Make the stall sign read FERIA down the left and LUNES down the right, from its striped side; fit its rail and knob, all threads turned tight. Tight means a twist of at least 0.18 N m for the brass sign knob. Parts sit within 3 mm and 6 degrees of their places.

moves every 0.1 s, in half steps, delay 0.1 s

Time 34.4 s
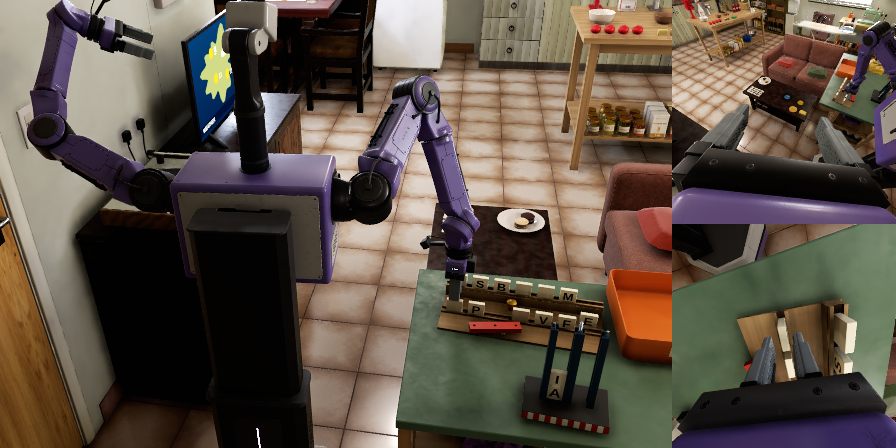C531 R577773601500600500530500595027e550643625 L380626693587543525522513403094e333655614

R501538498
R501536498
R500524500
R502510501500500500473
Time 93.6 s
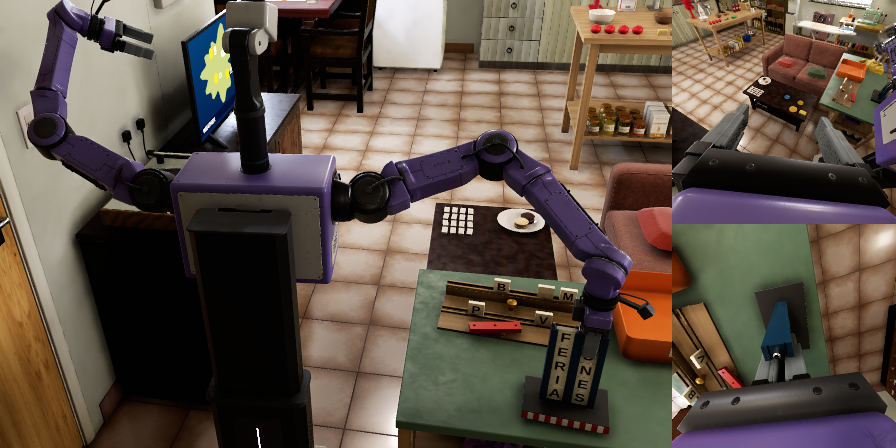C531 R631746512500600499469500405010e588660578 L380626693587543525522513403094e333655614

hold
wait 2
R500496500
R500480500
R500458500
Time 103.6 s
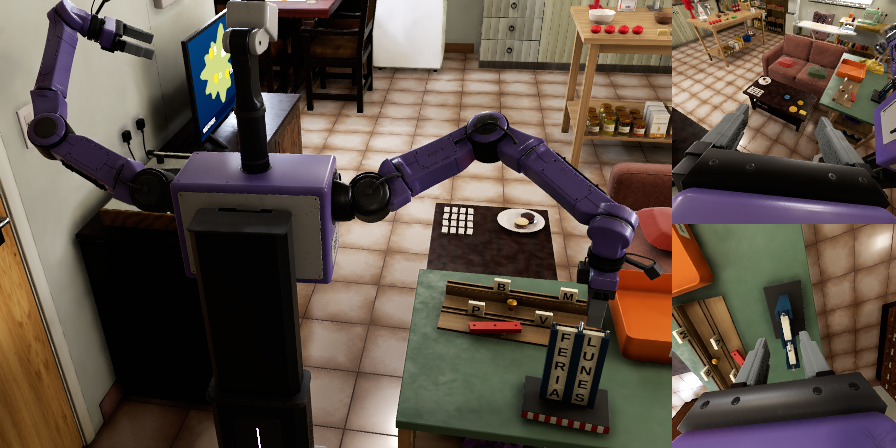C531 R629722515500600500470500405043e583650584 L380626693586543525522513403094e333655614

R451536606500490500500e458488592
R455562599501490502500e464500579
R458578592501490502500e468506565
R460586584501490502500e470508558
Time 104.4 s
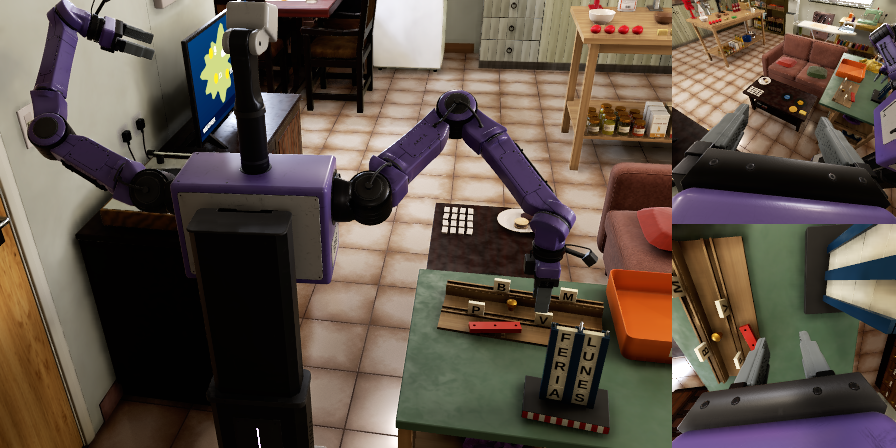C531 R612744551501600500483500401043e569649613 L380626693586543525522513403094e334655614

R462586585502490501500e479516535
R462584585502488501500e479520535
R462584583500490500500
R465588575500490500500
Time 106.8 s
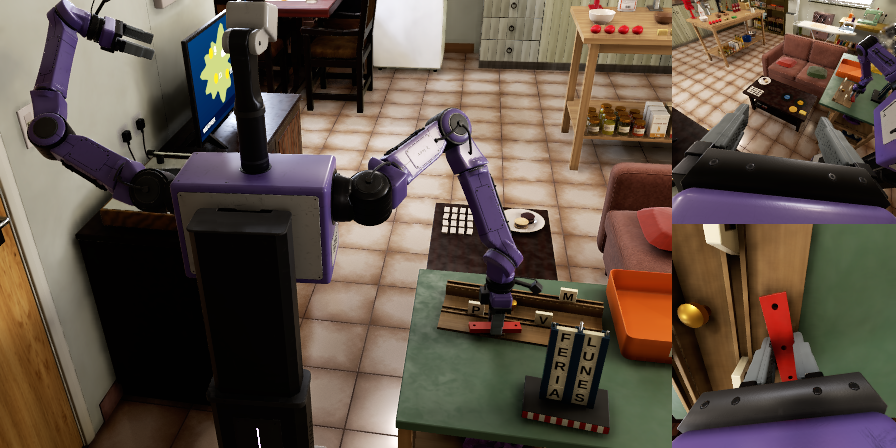C531 R599784579500600500495500400028e568662620 L380626693587543525522513403094e333655614

R500490500
R500470500e484484510
R501442498e473466513
R502416494e462450514
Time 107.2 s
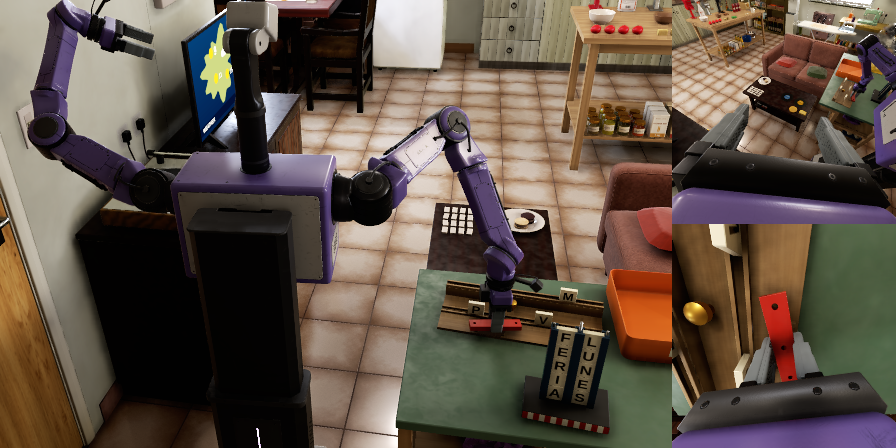C531 R599779579500600501495501400028e566660621 L380626693586543525522513403094e333655614

R508402481500502500500e468444503
R515400458499506502500e479452494
R524406434499510502500e499464481
R532414416499512502500e515474471
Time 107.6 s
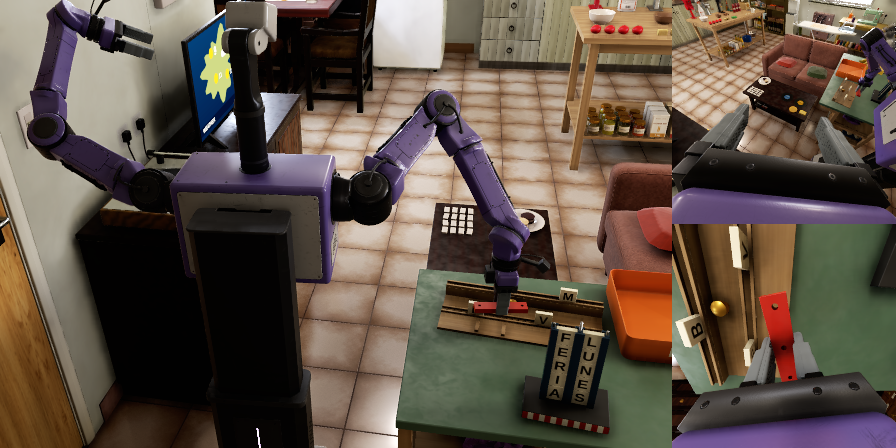C531 R601761573500600500492500400028e562650621 L380627693587543525522513403094e333655614

R537418407500512500500e526482464
R537420405500512500500e531486461
R535420404498512499500e531488459
R537418405498512499500e532490455
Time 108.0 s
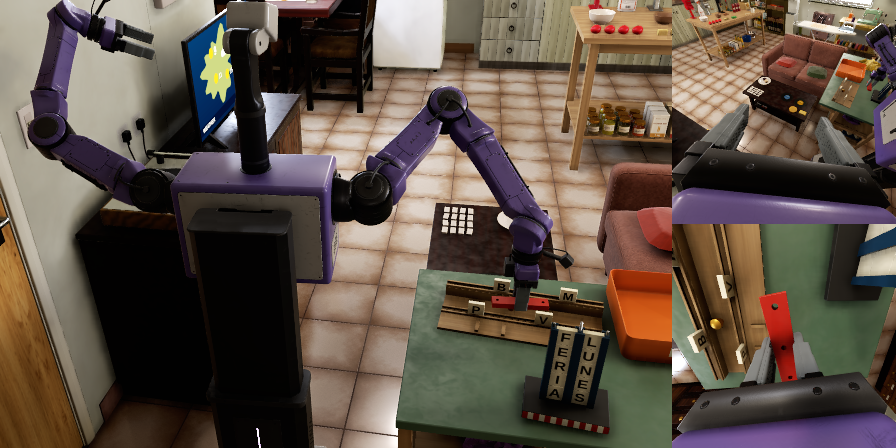C531 R608746556500600501485501401028e567647614 L380626693587543525522513403094e333655614

R537420407498512499500e531492453
R537420407500512500500e533494445
R537422407500512500500e535494442
R535422404500512500500
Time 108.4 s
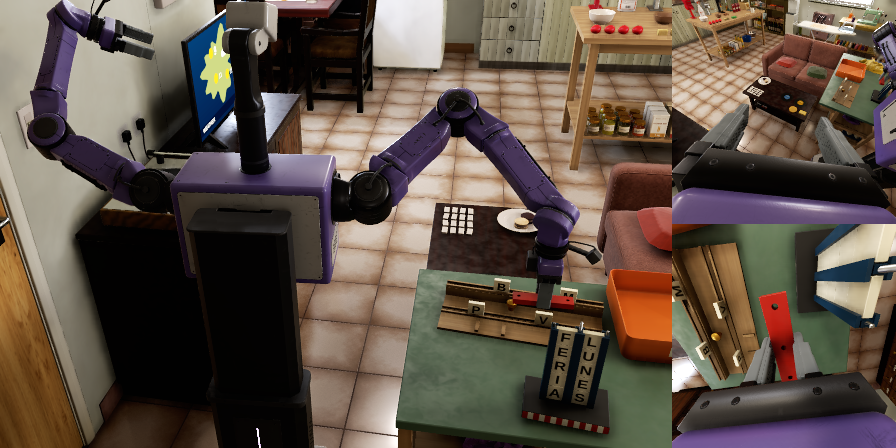C531 R615731539500600501477501403028e573645604 L380626693587543525522513403094e334655614

R537438400500512500500
R538464395498510499500
R535492404498508499500
R532508424
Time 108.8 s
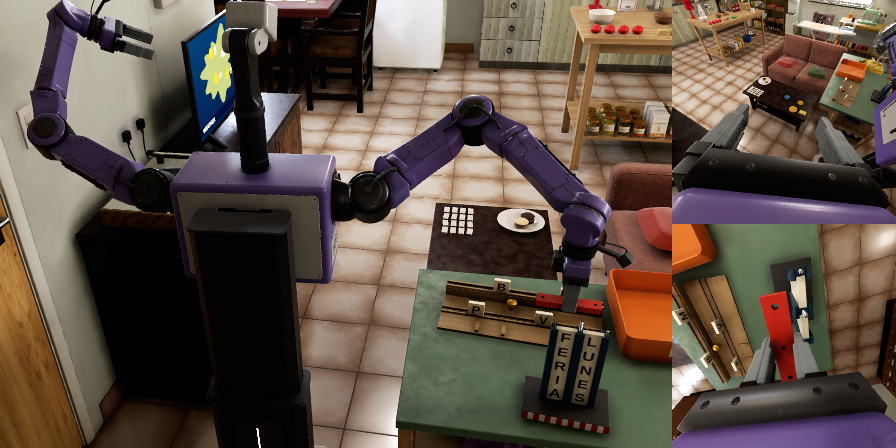C531 R622723520500600501470500404028e581647589 L380626693587543525522513403094e333655614

R520512454
R510508480
hold
R499500502500502500500
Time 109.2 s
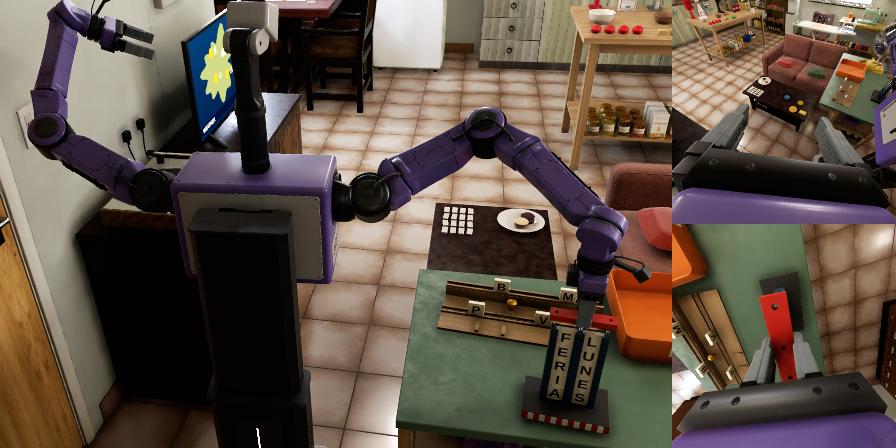C531 R625724514500600500470500405028e583649584 L380626693586543525522513403094e333655614

hold
hold
hold
hold
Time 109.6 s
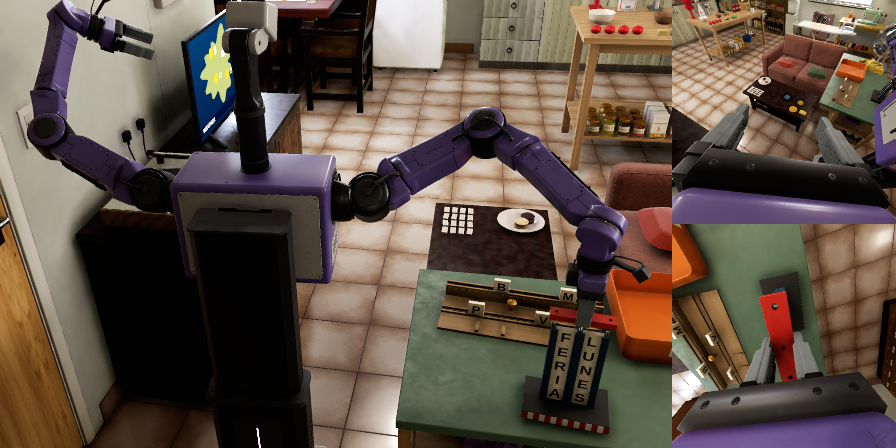C531 R625724514500600500469500405028e583649584 L380626693586543525522513403094e333655614

R500506500500500500505e503508503
R499510502
R500516500
R500518500
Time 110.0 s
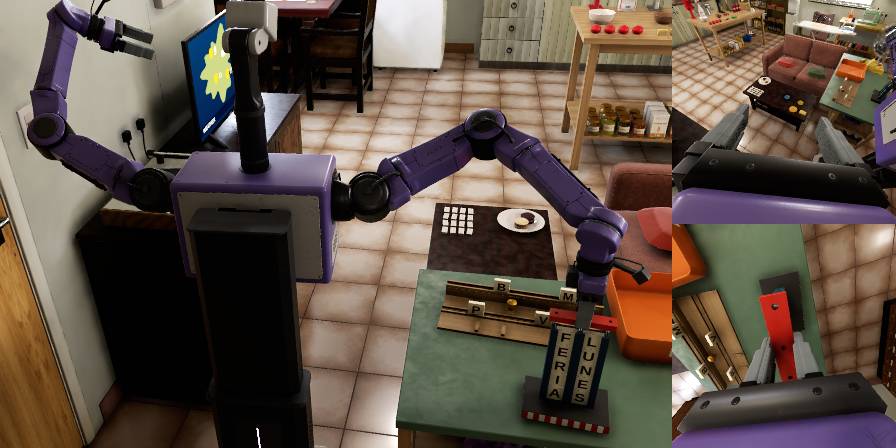C531 R625726514500600500469500405028e584650584 L380626693587543525522513403094e333655614

R500520500
R500520500
R498520499
R498518499
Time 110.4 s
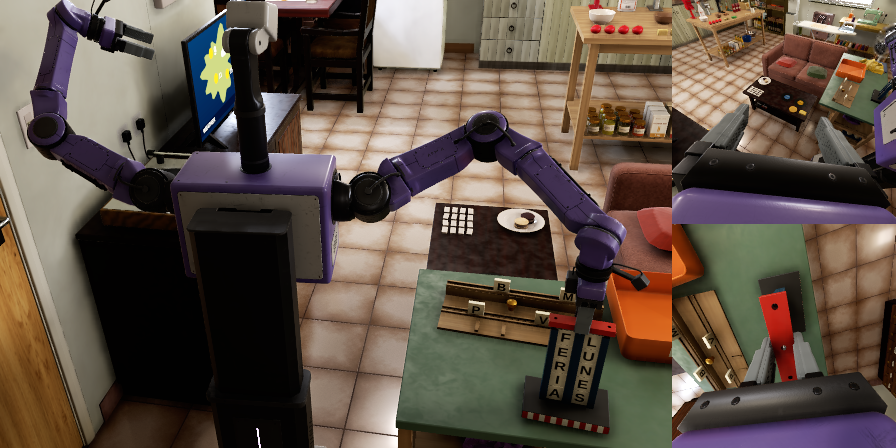C531 R625730514500600500469500405028e584651584 L380626693586543525522513403094e333655614

hold
hold
hold
hold
R502502501500498500514
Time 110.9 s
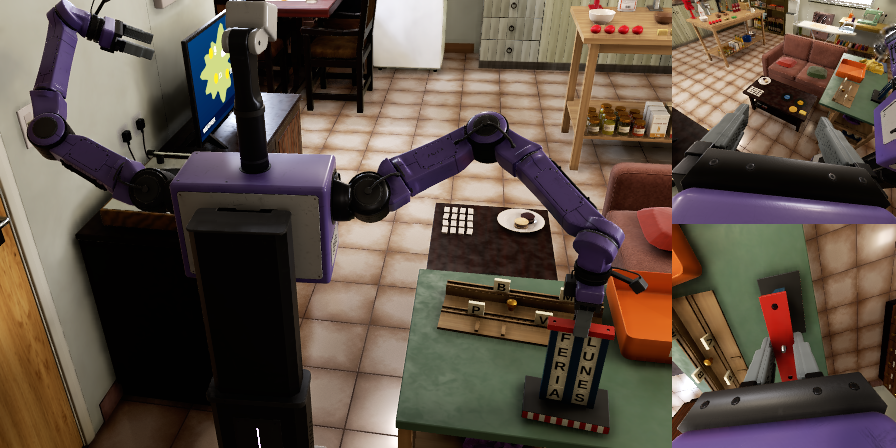C531 R624731514500600500469500405028e584652584 L380626693587543525522513403094e333655614

hold
hold
R500500500
R498488499
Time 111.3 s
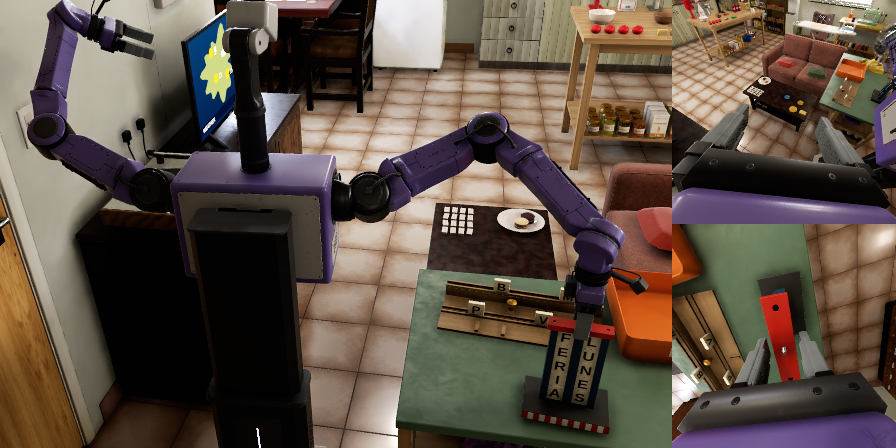C531 R625731514500600500470500405042e584652584 L380626693586543525522513403094e333655614

R498468499
R498450514500494500500
R496440541500484500500
R492454575500468500500e466470563
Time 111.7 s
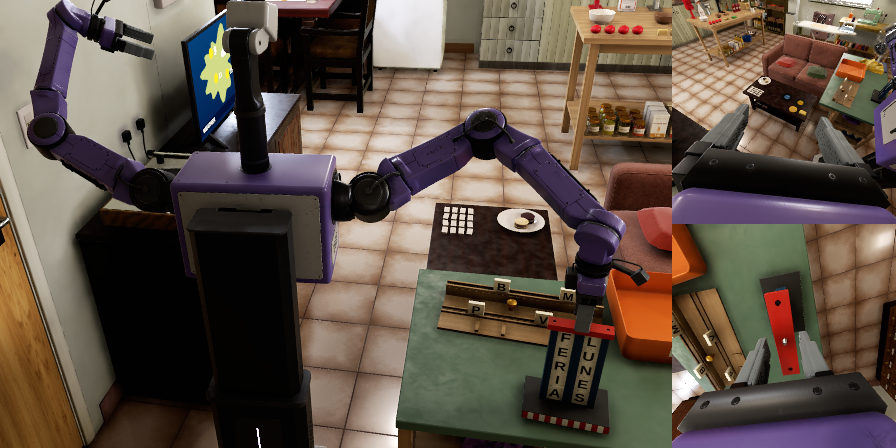C531 R624724517500600500473500404042e582648586 L380626693586543525522513403094e333655614

R490484601500454500500e461478580
R488522615500444500500e460490582
R490550616500442500500e462498576
R490568610500442500500e465504567
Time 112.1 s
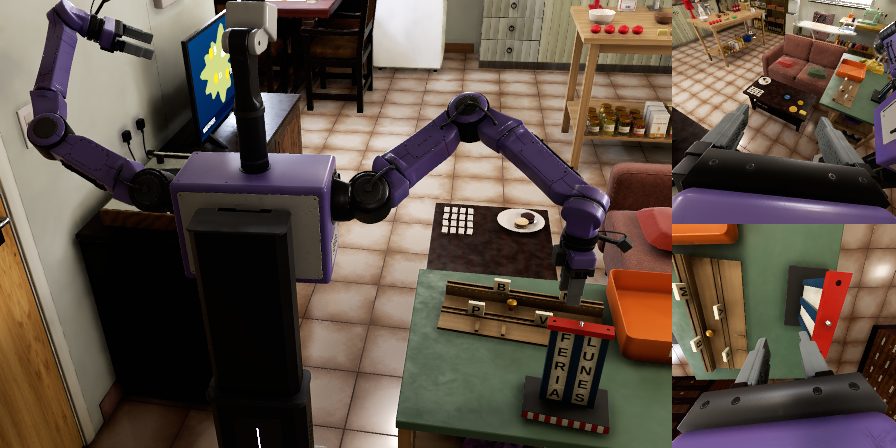C531 R622724534501600500501500400042e577645598 L380626693586543525522513403094e333655614

R489572605502444501500e467508559
R489572605502444501500
R488572607502444501500
R488572609500444500500
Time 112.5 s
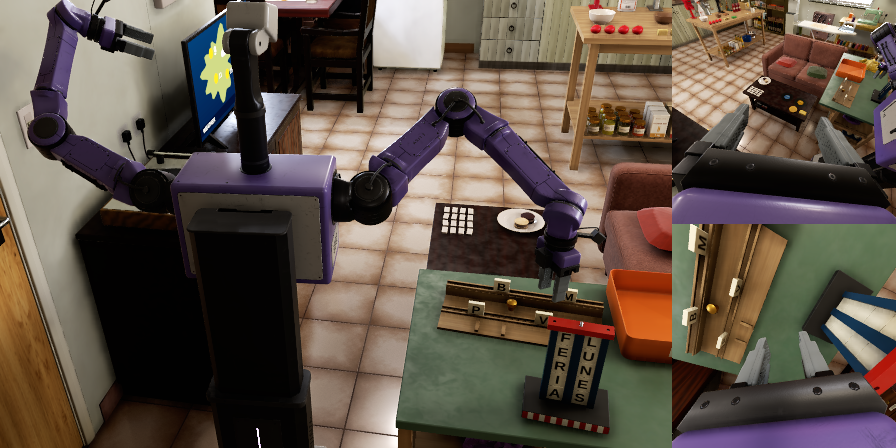C531 R620737553501600500536500407042e570646609 L380626693586543525522513403094e334655614

R488570607500444500500e471518548
R488570607500444500500e471524548
R491572606500444500500e473526542
R488572607500444500500e474526536
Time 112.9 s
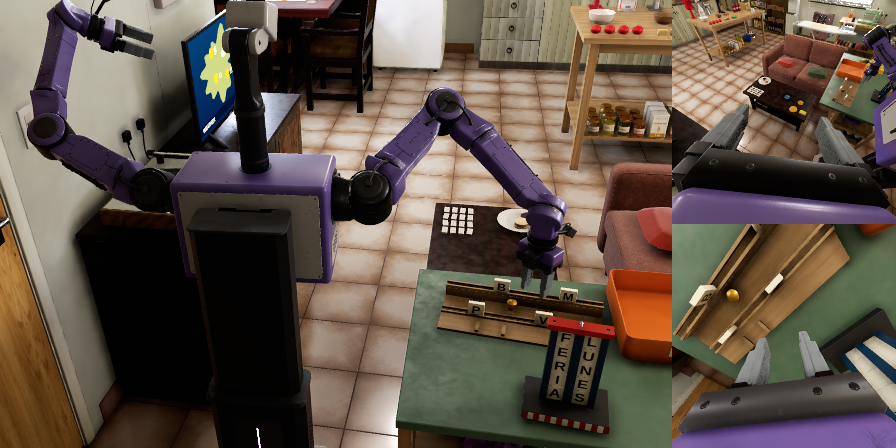C531 R618750573500600500567500426042e564650618 L380626693586543525522513403094e333655614

R488572607500444500500e477532535
R490574601502446501500e482536532
R491580591502450501500e490544526
R494578569502460501500e496544520
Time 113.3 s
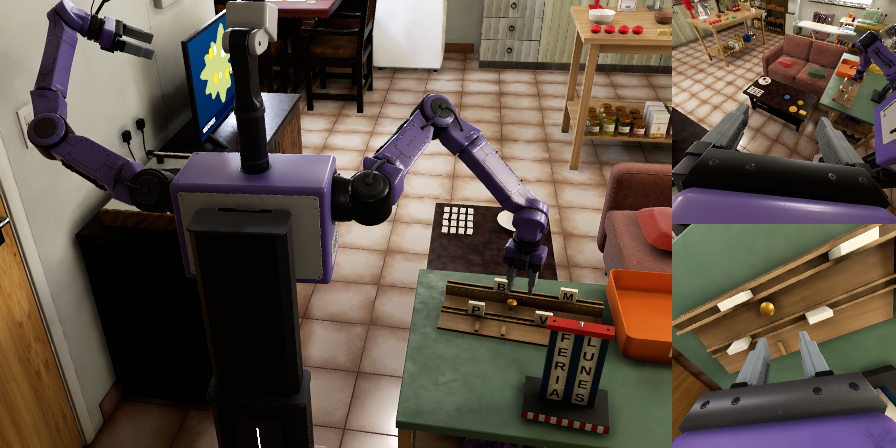C531 R616764593500600500589500454042e560655625 L380626693586543525522513403094e334655614

R497566545500472500500
R497544522501484498500
R499522510
hold
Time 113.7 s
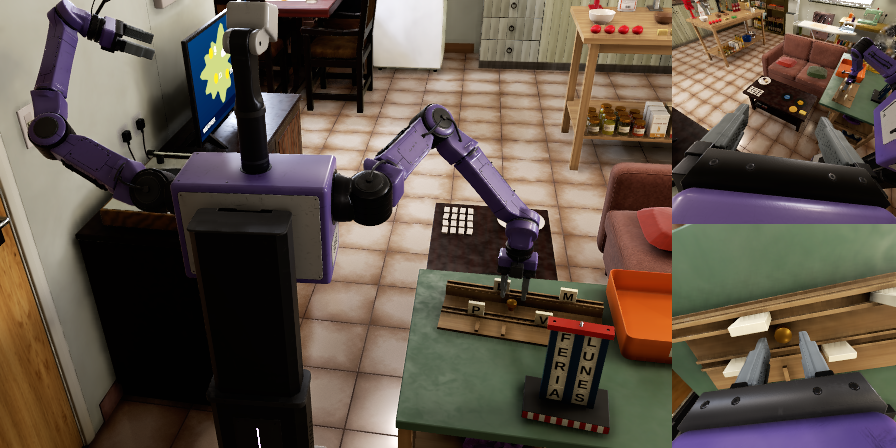C531 R615776601500600500595500470042e560663628 L380626693586543525522513403094e334655614

hold
hold
hold
R501514498
R501528498
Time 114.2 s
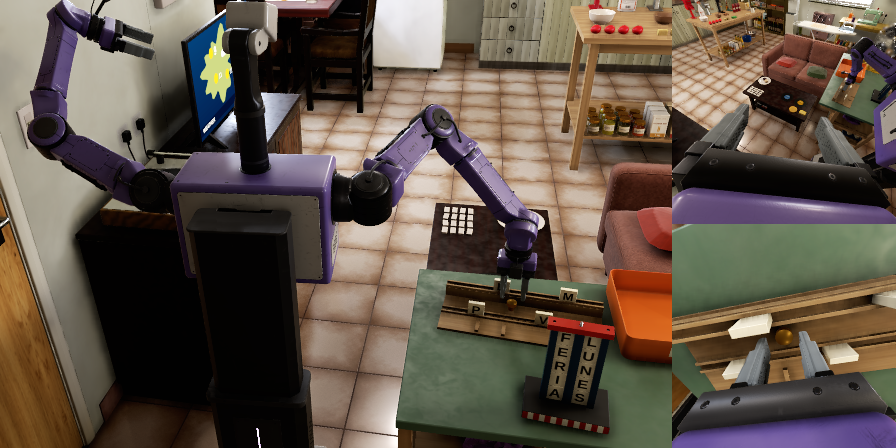C531 R615776601500600500595500470042e560663628 L380626693587543525522513403094e334655614

R501540498
R500538500
R500526500
R500510500500500500460
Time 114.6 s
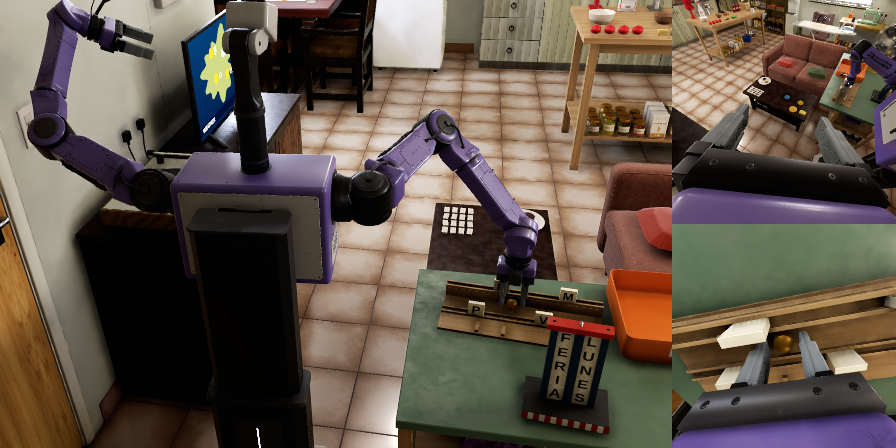C531 R615782601500600500595500470042e562668627 L380626693586543525522513403094e334655614

R500500500500500500460
R498500499500500500464
R500500500
R500496500
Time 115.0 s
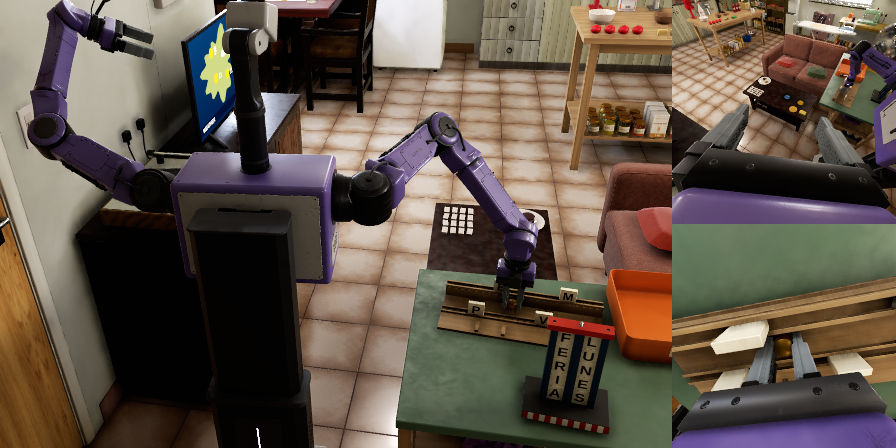C531 R615783601500600500595500470025e563668627 L380626693587543525522513403094e334655614

R500480500
R500458500e486476506
R501428498500496500500e477456506
R501410490499486502500e474448505
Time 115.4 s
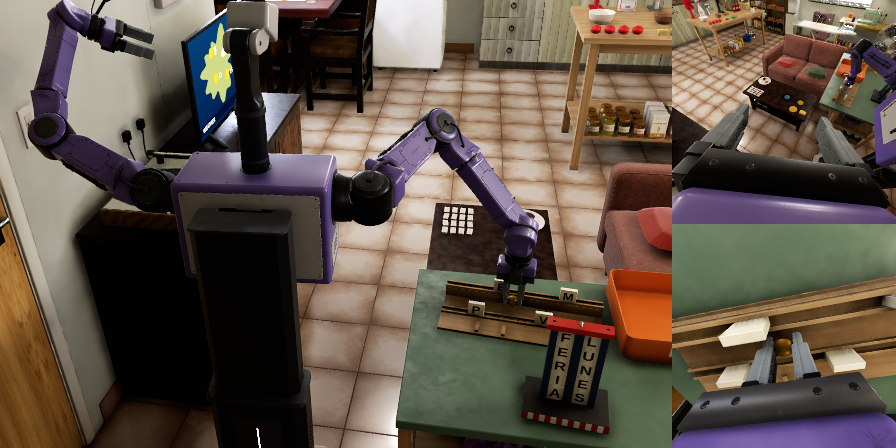C531 R615778601500600500595500470025e562665627 L380626693586543525522513403094e333655614

R503406470499458502500e480446496
R506416447500426500500e494454486
R507430429500402500500e506462479
R507442421500392500500e514468475
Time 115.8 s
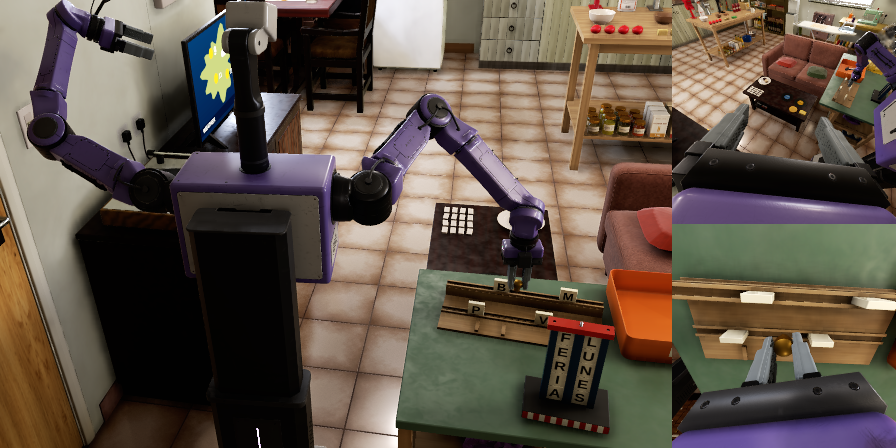C531 R616760593501600500600499510025e558654626 L380626693587543525522513403094e333655614

R508448419499388502500e521476473
R508450419499386502500e521480471
R508450419500384500500e521482471
R508450419500384500500e521482471
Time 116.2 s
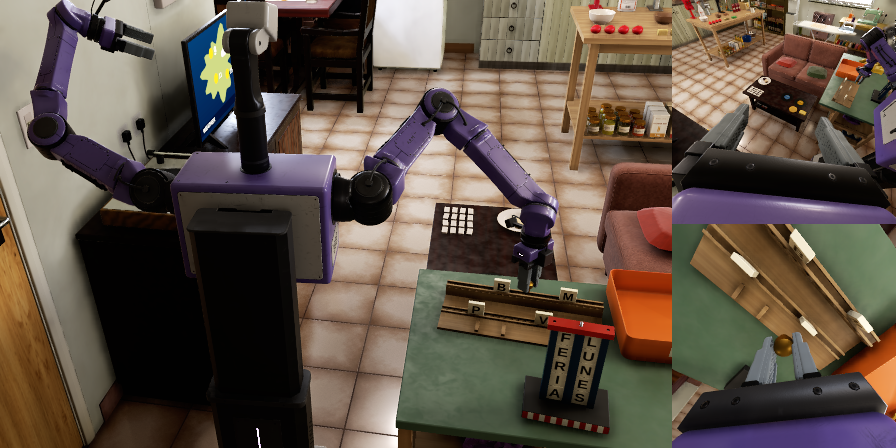C531 R618751578500600500568500573025e562650620 L380626693587543525522513403094e334655614

R507450421500384500500e522482469
R510450419498386499500e523484467
R510450419500386500500e521484467
R510450419498386499500e522486463
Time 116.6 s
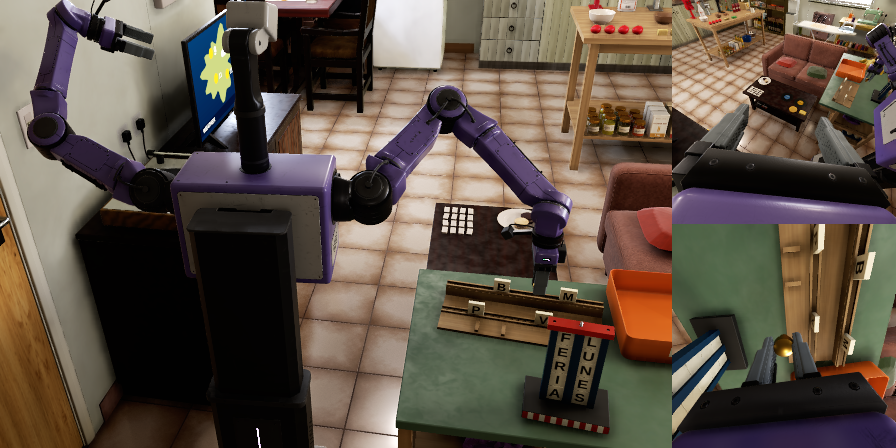C531 R619742563500600500502500600025e566647614 L380626693587543525522513403094e333655614

R507450421500384500500e522486461
R507450421500384500500e523486459
R508448419500384500500e524488457
R507450421501386498500e522488456
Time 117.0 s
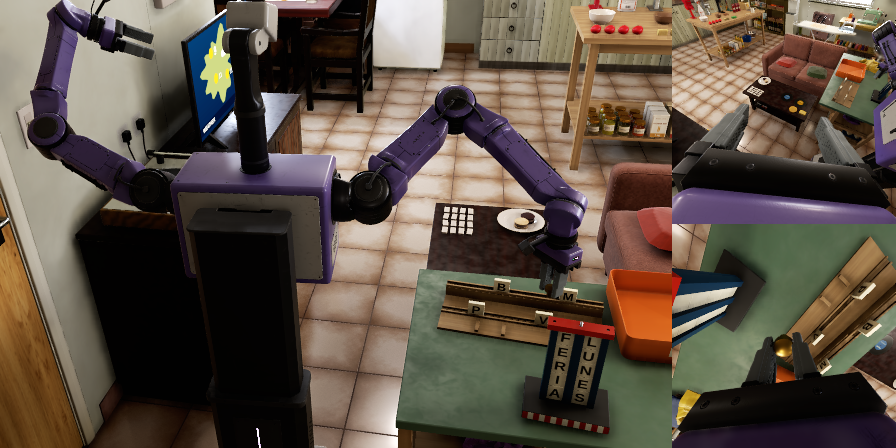C531 R621733550499600500441499581025e570645608 L380626693587543525522513403094e334655614

R507450421501386498500e520488454
R507450421498386499500e520488449
R509452417498384499500e521492446
R509458415498386499500e522496442
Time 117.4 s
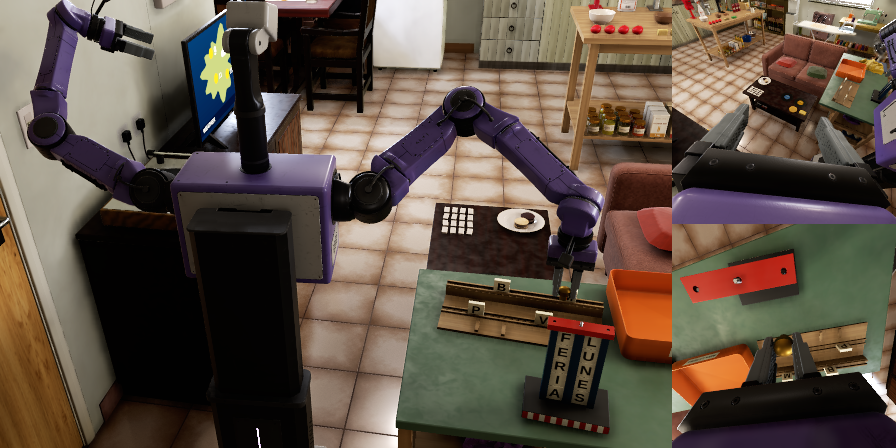C531 R623723534500600500401500512025e575642597 L380626693587543525522513403094e333655614

R508474411500394500500e527504437
R508494411500406500500e529512433
R506508425501428498500e526516443
R506514447499452498500
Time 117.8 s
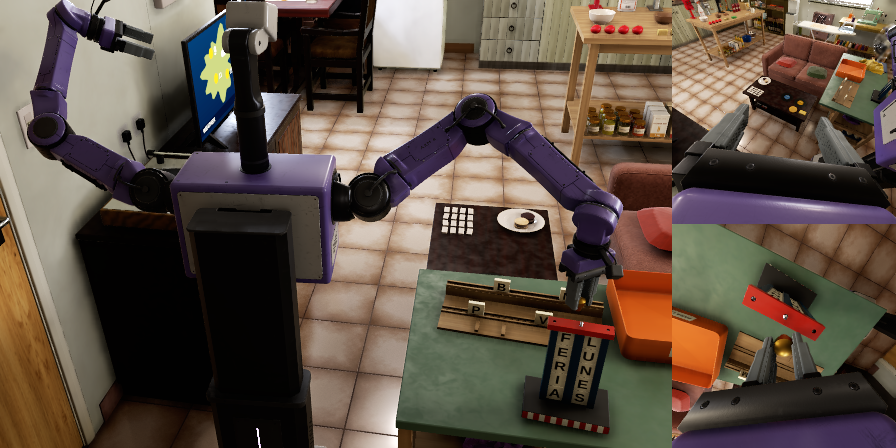C531 R624720518499600501412500453025e580643585 L380626693587543525522513403094e334655614

R502508473499476498500
R501504490
hold
hold
